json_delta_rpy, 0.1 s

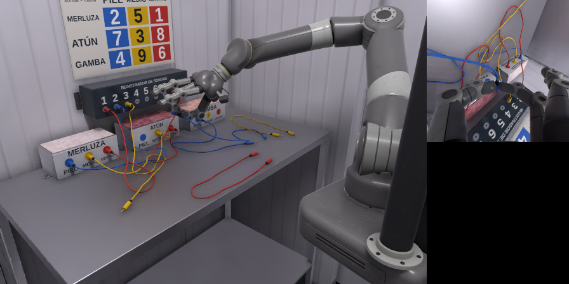R 638 192 150, 28 72 -63, -14 68 72, 4, tips 0 -16 159, 30 97 175, 0 12 160, -30 97 175. Base. Camera -266 682 475, 76 -52 -39, -58 -82 -2

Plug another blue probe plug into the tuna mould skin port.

{"arm": {"position": {"x": 13.9, "y": 15.6, "z": -16.1}, "rotation": {"roll": 2.1, "pitch": 0.5, "yaw": 0.3}, "grip": 0.00}}
